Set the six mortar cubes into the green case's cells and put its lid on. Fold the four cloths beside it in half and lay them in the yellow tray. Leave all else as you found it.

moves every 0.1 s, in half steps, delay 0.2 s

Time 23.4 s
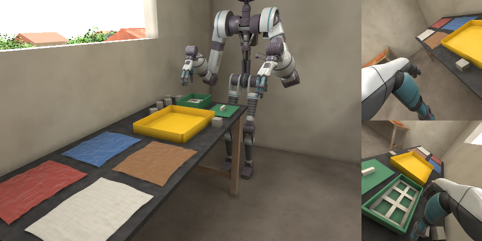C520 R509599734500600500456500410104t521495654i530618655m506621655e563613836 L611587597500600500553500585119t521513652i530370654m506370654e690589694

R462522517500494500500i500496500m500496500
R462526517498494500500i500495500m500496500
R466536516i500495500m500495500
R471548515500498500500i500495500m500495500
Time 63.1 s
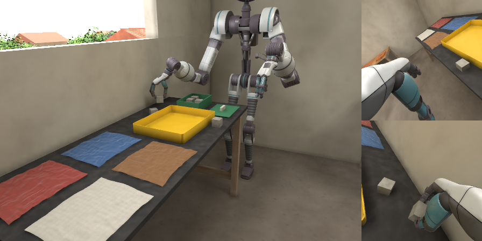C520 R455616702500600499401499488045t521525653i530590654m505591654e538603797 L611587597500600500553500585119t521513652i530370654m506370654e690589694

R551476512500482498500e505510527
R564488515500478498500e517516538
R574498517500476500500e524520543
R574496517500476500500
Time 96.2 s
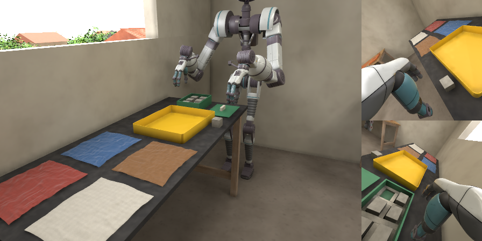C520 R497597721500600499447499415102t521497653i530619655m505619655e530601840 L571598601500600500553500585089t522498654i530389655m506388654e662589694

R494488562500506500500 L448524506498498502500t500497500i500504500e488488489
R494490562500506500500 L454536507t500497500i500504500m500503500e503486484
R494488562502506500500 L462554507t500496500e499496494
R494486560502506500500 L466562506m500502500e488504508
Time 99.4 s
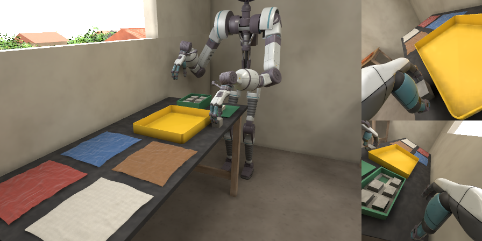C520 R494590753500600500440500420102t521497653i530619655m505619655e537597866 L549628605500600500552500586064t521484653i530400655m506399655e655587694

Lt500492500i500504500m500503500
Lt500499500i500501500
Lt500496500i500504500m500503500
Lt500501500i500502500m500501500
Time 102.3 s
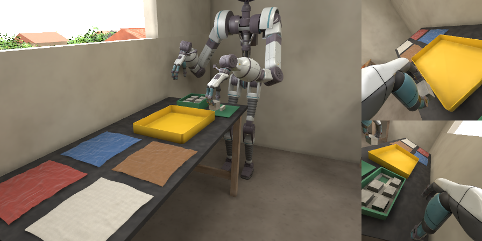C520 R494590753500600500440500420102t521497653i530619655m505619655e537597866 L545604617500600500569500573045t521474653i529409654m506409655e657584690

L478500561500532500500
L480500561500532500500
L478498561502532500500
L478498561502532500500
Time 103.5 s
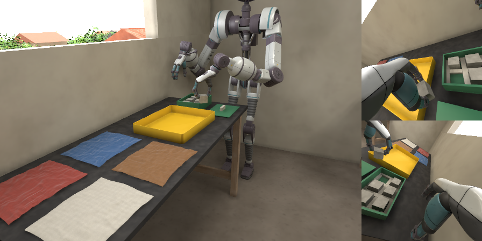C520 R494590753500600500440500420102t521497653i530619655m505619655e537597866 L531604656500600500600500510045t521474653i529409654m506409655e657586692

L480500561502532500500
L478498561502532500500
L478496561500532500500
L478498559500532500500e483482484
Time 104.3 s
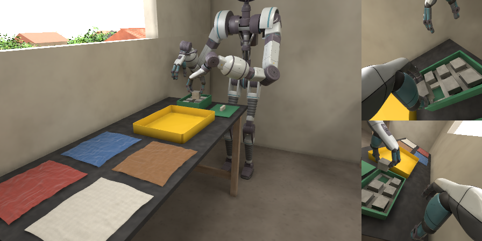C520 R494590753500600500440500420102t521497653i530619655m505619655e537597866 L522604682500600499593500463045t521474653i529409654m506409655e650582690

L498556508500504500500
L500548500
L500536498
L500526500
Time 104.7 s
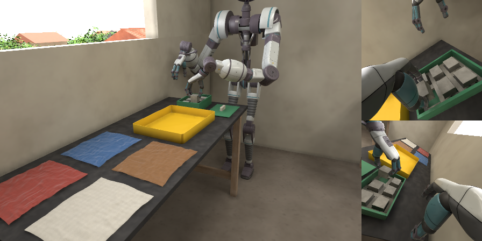C520 R494590753500600500440500420102t521497653i530619655m505619655e537597866 L521614687500600499589499455045t521474653i529409654m506409655e649584692

L500512502
hold
hold
hold
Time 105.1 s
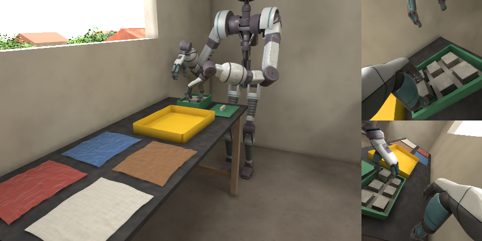C520 R494590753500600500440500420102t521497653i530619655m505619655e537597866 L521620687500600499589499455045t521474653i529409654m506409655e650585693

hold
hold
Lt500485497
L500496500
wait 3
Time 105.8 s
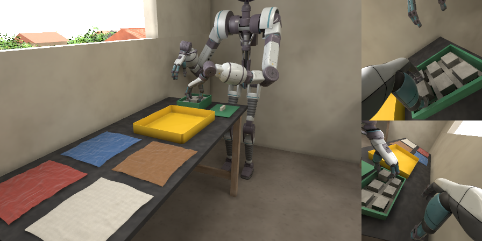C520 R494590753500600500440500420102t521497653i530619655m505619655e537597866 L521620687500600499589499455045t521474653i529409654m506409655e650585693

hold
L504502503498500502500
L505506503497502504500
L504506503
L500504500
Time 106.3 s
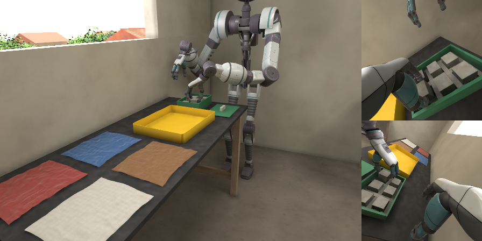C520 R494590753500600500440500420102t521497653i530619655m505619655e537597866 L521620687500600498589500455045t521474653i529409654m506409655e651585693

L500506500
L500508500
L500506500
L502504498
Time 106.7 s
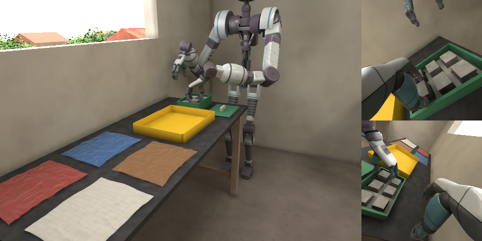C520 R494590753500600500440500420102t521497653i530619655m505619655e537597866 L521621687499600498589500454045t521474653i529409654m506409655e652586694

L502504498
hold
hold
L500502500
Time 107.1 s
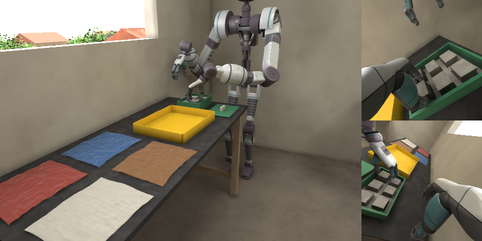C520 R494590753500600500440500420102t521497653i530619655m505619655e537597866 L521623687499600498589500454045t521474653i529409655m505409655e652586694

hold
hold
hold
L502500498
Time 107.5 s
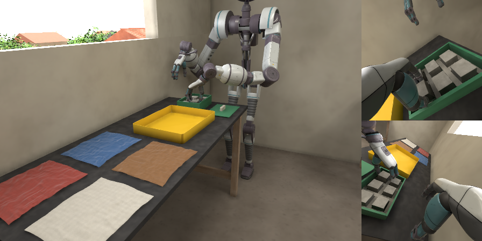C520 R494590753500600500440500420102t521497653i530619655m505619655e537597866 L521623687499600498589500454045t521474653i529409655m505408655e651586694

hold
R500498500 L500498500500500500500
hold
hold
hold
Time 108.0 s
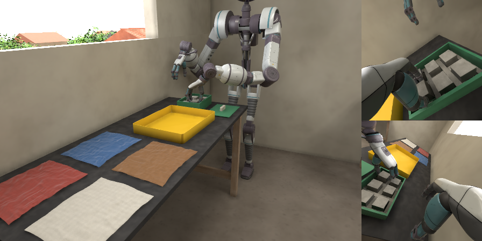C520 R494590753500600500440500420102t521497653i530619655m505619655e537597866 L521623687500600498589499454045t521474653i529409655m505408655e651586694

L500500500t500491499i500506500m500504499
L500500498500500502500t500499500i500501500m500501500
Lt500501500i500499500m500499500
hold
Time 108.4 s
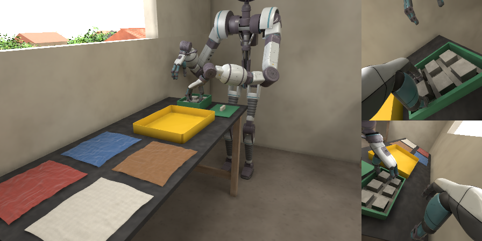C520 R494590753500600500440500420102t521497653i530619655m505619655e537597866 L521623687500600498589499454045t521474653i529408655m505408655e651586694

L502500498502500502500t500501500m500499500
Lt500501500i500499500m500499500
L500500500t499503500i500498500m500498500
L498500502t499505500m500497500
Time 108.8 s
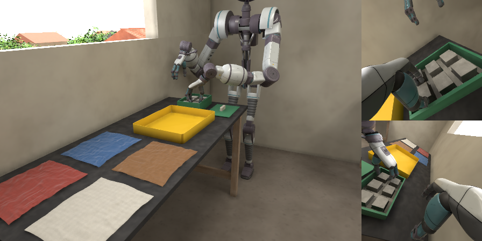C520 R494590753500600500440500420102t521497653i530619655m505619655e537597866 L521623687499600498589500455047t522475653i529407655m505407655e652586694

L498498502m500498500
L498496502t499506500i500498500m500497500
L498492502
L498484502t500504500m500499500
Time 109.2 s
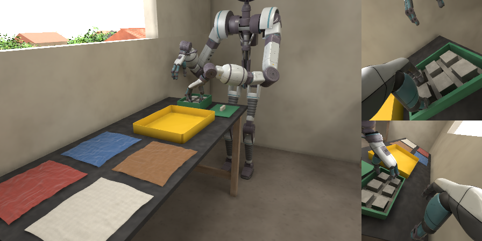C520 R494590753500600500440500420102t521497653i530619655m505619655e537597866 L521622687499600498589500455053t521478653i530405655m505404655e651586694

L500476500t500503500
L500466500t501500500
L500468500t501498500m500501499
L500482500
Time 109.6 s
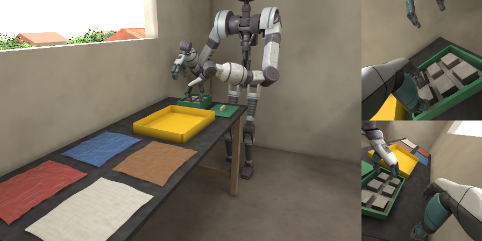C520 R494590753500600500440500420102t521497653i530619655m505619655e537597866 L521619687498600498589500455059t521482653i530404655m505403655e651586694

L500496500
hold
hold
hold
hold
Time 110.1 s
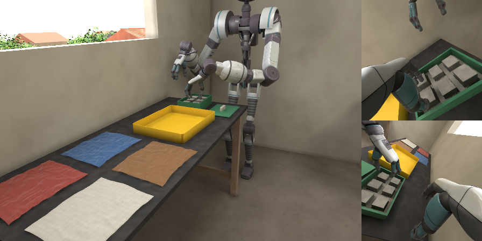C520 R494590753500600500440500420102t521497653i530619655m505619655e537597866 L520615687498600498589501455056t521480653i530404655m505404654e650585692

L500502502
L500504502
hold
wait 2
L513494494t500499500i500501500
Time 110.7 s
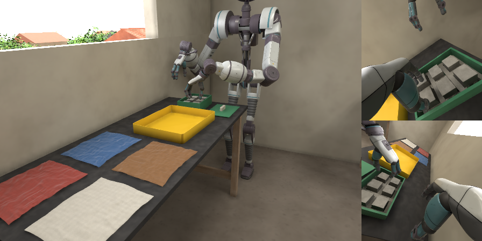C520 R494590753500600500440500420102t521497653i530619655m505619655e537597866 L520616687498600498589501455056t521480653i530404655m505404654e650585693

L529488487t500495500i500504500m501501500
L549486481t500499500i500502500
L563488480t500498500i500502500m500501500
L572494477500502500500t500492499i500506499m500504500
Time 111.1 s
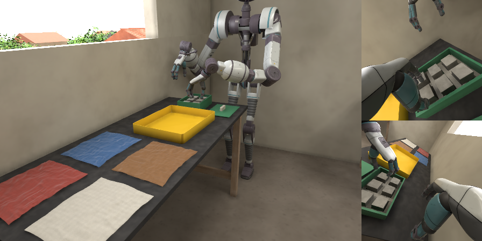C520 R494590753500600500440500420102t521497653i530619655m505619655e537597866 L524614686498600498589500454053t521478653i530406655m506404654e653585692

L571500479500502498500t500498500i500502500m500503500
L571504481t500498500i500503500m500501500
L571504481502502498500t500495500i500504500m500502500
L573504482t500501500i501500500m500500501
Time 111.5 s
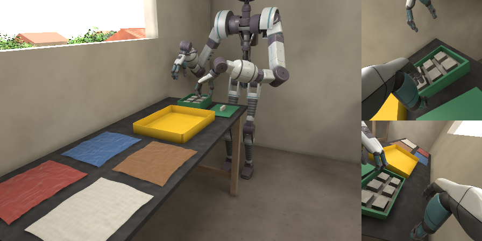C520 R494590753500600500440500420102t521497653i530619655m505619655e537597866 L539613681499600498589500454045t521474653i529410655m506407654e666585689

L573506482t500501500i500499500m500501500
L573506482i500498500m500502500
L571508481502502498500t500500501i500501500
L562514484t500499500i500502500m500501500
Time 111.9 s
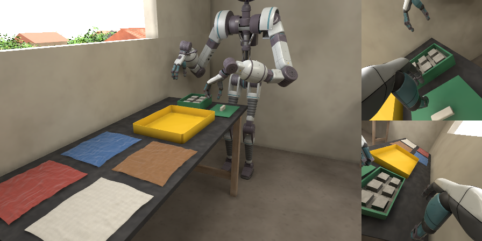C520 R494590753500600500440500420102t521497653i530619655m505619655e537597866 L553614678499600498588500453044t521473653i530411655m506408655e681585689

L552522486t501494499i500505499m500502499
L534544492500500498500t500498500i500501500m500501500
L515558495i500499500m500501500
L504562499500500498500t500500501i500499500
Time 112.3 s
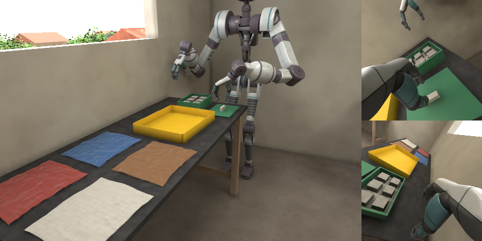C520 R494590753500600500440500420102t521497653i530619655m505619655e537597866 L568618674499600499588501452039t522471653i530414654m506410654e693584689

L500552498t500501500i500499500m500501500
L500540500
L500528500
L500512500
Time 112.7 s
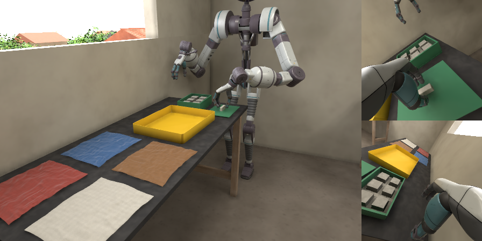C520 R494590753500600500440500420102t521497653i530619655m505619655e537597866 L569629674500600500588500452039t522471653i530412654m506411654e695586692

L500504500
hold
Lt500497500i500503500m500503500
Lt500495500i500504500m500504500
Li500504500m500504500
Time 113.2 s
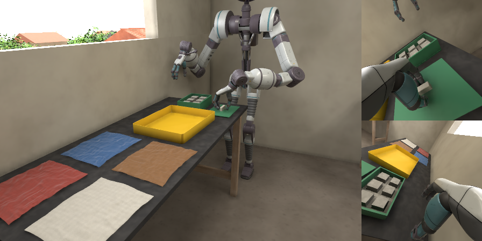C520 R494590753500600500440500420102t521497653i530619655m505619655e537597866 L569632674500600499588500452040t521472653i530412654m506412654e695587693

Lt500496500i500504500m500504500
Lt500499500i500501500m499500500
Lt500492498i500505499m500502499
Lt500499500i500501500m500502500
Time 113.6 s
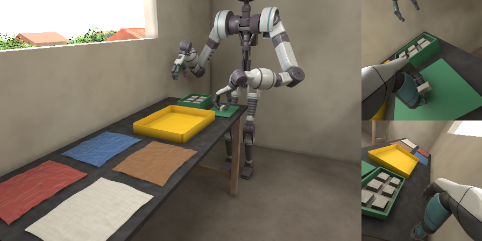C520 R494590753500600500440500420102t521497653i530619655m505619655e537597866 L569632674500600499588500452031t522467653i530417654m506416654e695587693

Lt500496499i500503500m500502500
Lt501489497i500507498m500504499
Lt500502500i500499500m500499500
Lt500499500i500501500m500501500
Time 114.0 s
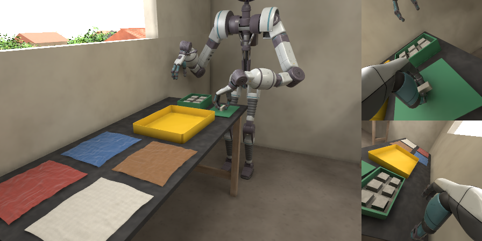C520 R494590753500600500440500420102t521497653i530619655m505619655e537597866 L569632673500600499588500452025t522464652i530419654m506418654e695587693

Lt501492498i500504499m500503499
Lt502481495i500512497m500507498
Li500511497
Lt501484495i500511497m500505499
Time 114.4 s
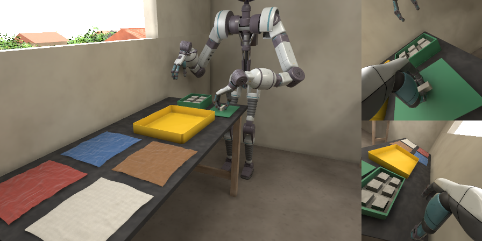C520 R494590753500600500440500420102t521497653i530619655m505619655e537597866 L569632673500600499588500452018t522460652i530423653m506420653e695587693

Lt501484495i499512496
Lm500505499
Lt501483494i499513496
Li500513496m501506498
hold
L500500500
L500494500
L500482500
L500462500
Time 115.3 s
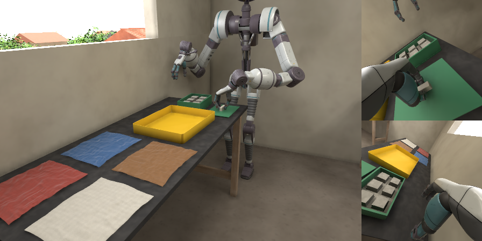C520 R494590753500600500440500420102t521497653i530619655m505619655e537597866 L569632674500600499588500452013t522457652i530425654m506424653e695587693

L500444500
L500436500
L500436502
L500436500
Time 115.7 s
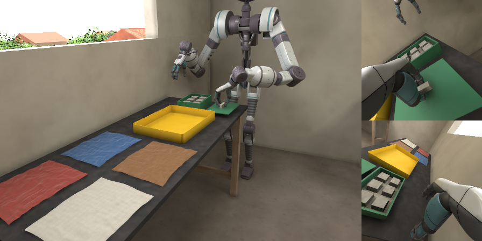C520 R494590753500600500440500420102t521497653i530619655m505619655e537597866 L569626673500600499588500452013t522457652i530425654m506423653e696586692

L500438502e491490486
L493446505
L483458513
L469472520t502482494m500506498
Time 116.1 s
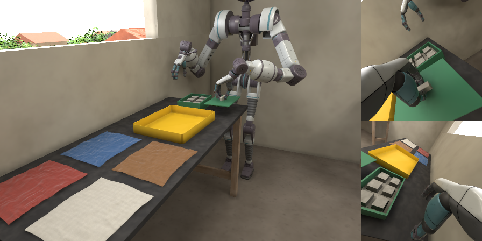C520 R494590753500600500440500420102t521497653i530619655m505619655e537597866 L569613674500600499588500452013t522457652i530425654m506423653e695583688

R500500500 L459488531
L451494533500498500500
L451496533
L450498537500498500500
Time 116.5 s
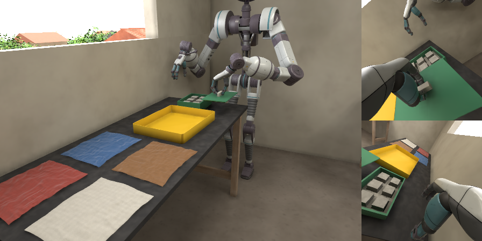C520 R494590753500600500440500420102t521497653i530619655m505619655e537597866 L563607678500600499588500452013t522457652i530425654m506423654e689583687

L450498535
L450498535
L450496535500498502500
L450496537
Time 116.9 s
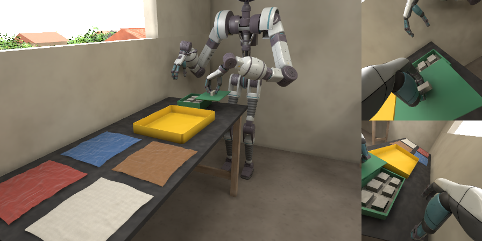C520 R494590753500600500440500420102t521497653i530619655m505619655e537597866 L552607685500600499589499454013t522457652i530425654m506423654e679585688

L452496535
L450496535500498500500
L450498535
L450498535
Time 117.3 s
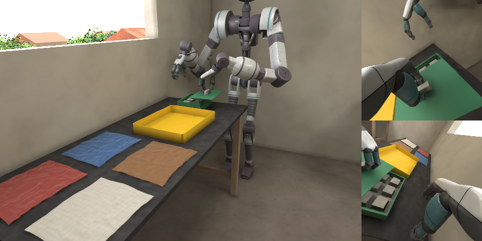C520 R494590753500600500440500420102t521497653i530619655m505619655e537597866 L542607693500600499589500454013t522457652i530425654m506423654e669586690

L450496535500498502500
L452498535
L455500534
L462504527
